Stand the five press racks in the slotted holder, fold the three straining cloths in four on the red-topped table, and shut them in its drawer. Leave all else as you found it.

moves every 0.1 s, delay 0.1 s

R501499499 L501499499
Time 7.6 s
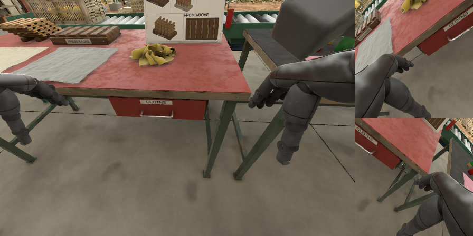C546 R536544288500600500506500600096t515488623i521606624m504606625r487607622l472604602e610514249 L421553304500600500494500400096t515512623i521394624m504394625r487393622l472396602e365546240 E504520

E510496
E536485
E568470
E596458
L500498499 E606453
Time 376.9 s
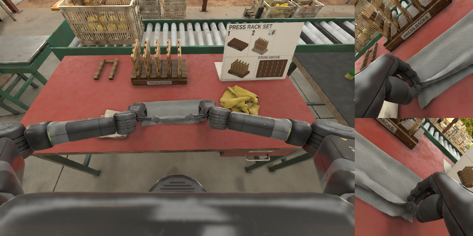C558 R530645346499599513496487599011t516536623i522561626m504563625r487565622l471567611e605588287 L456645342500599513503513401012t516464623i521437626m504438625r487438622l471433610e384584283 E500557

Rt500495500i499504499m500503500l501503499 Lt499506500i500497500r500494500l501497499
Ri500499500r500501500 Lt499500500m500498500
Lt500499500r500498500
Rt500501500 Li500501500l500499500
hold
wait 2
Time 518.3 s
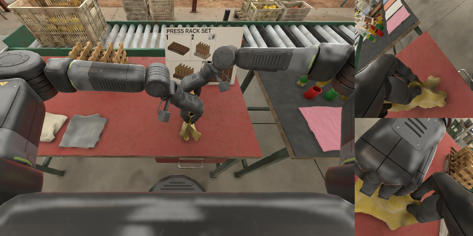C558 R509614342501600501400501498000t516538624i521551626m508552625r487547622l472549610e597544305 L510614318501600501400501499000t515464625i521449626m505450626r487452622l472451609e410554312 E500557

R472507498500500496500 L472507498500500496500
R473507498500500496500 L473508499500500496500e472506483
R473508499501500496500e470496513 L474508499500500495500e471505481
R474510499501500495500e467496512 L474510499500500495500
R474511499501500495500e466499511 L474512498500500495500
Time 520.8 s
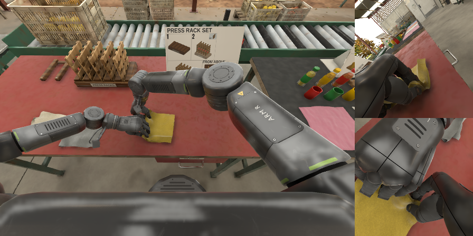C558 R461645342542591501409542499000t516539624i522551626m508552625r487547622l472549610e528563313 L462645317543590501410543498000t515463625i521449626m505450626r487453622l472451609e373578269 E500557

hold
R502499499 L501499499
L502499499
R502499499
L502499499
hold
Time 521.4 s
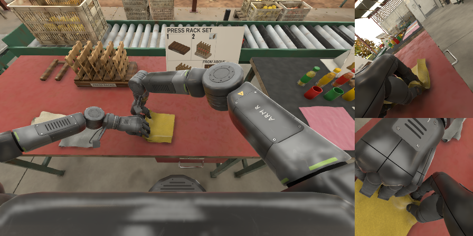C558 R461645341542591501409542499000t516539624i522551626m508552625r487547622l472549610e529563313 L462645317543590501410543498000t515463625i521449626m505450626r487453622l472451609e373578269 E500557

hold
Rt505541476 Lt506456475
Rt503529486i498485492m496494496r499506501l499506501 Lt504468484i498515492m500506495r500494501l498494501
Rt500503497i499506499m496510499r500514501l498517501 Lt501494497i500494500m499488500r499485501l497483501
Rt499483501i499519501m498516500r499523500l500524500 Lt499514500i498479500m499479500r499477500l499478500
Rt500478501i500520499m499520500r500518500l501518499 Lt498519500i495475501m499482499r500483500l502480499
Rt500478502i500518499r501509499 Lt499520501i497481499m499485499r501491499
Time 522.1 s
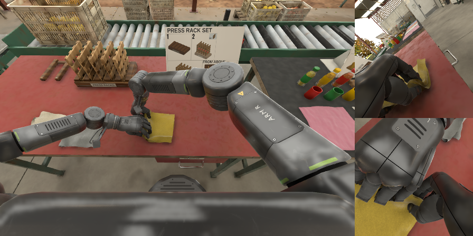C558 R461645341542591501409542499005t515539622i521558626m505560624r487560623l470564611e529563313 L462645317543590501410543498006t516462623i523443626m504440626r486439622l470437610e374578269 E500557

Rt500491500i500507499m499507500r501506499l501505499 Lt500509500i499493499m500494499r501494500l502494499
Rt500499500 Lt500502500i500500499
hold
Ri500499500 Lt500499500
hold
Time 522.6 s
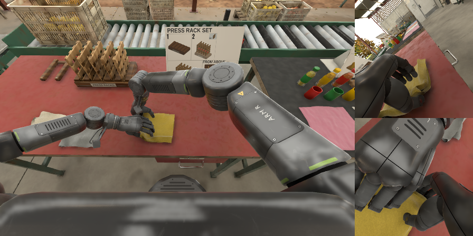C558 R461645341542591501409542499038t515520624i521574625m504574625r488573621l472575609e529563313 L462645317543590501410543498039t515480624i521426625m504426625r487426622l473424609e374578269 E500557

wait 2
R501494499500500501500 L500495499500501502500
R502488499500500503500e507499504 L500489499500500504500
R502482499500500505500e516499505 L500483499500500506500
R503478498499500506500e520501505 L500479498500500507500
R504476499499500508500e525502505 L500477498500499508500
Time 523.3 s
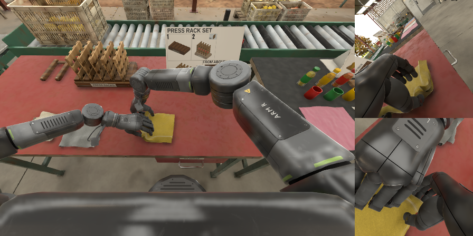C558 R461640341537593501407537499038t515520624i521574625m504574625r488573621l472575609e533563314 L462641317537593501407537499039t515480624i521426625m504426625r487426622l473424609e373575269 E500557

R506476500500501509500e527504505 L501476498500499509500
R508477500501502510500e532505504 L501476499499498510500
R510477500500502510500 L502477500499498511500
R510481500500502509500 L502481499499498509500
R509486500500501506500 L501486499500499506500
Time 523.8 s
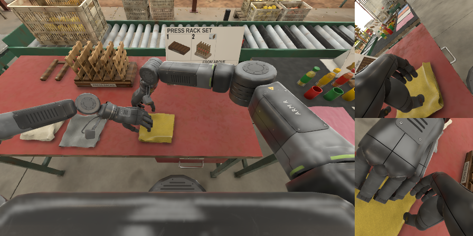C558 R464629342522598500402522501038t515520624i521574625m504574625r488573621l472575609e547564317 L461629317521598501402521496039t515480624i521426625m504426625r487426622l473424609e370565272 E500557

R505493500 L500492499
R502497500500500501500 L500496499500500501500
R500499499
hold
hold
